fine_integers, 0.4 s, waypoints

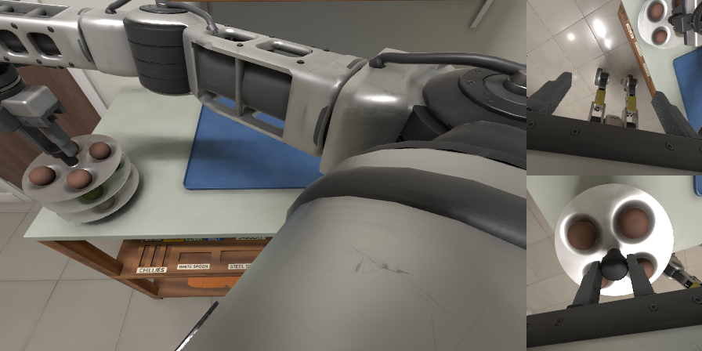R 589 -52 168, 0 0 -100, -84 -54 0, 34. L 461 108 434, 0 0 -100, 0 -100 0, 110. Base. Head -51 52. Camera 87 -58 480, 39 -48 -79, -78 -63 0
58906,-5170,16773,-27574,15028,32,3423,46063,10773,43386,31413,2,17,11000,0,0,0,-8903,9079

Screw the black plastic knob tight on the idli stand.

58904,-5167,16464,-17538,26040,17,0,46103,10772,43366,31414,0,10,11000,0,4,1,-8925,9064
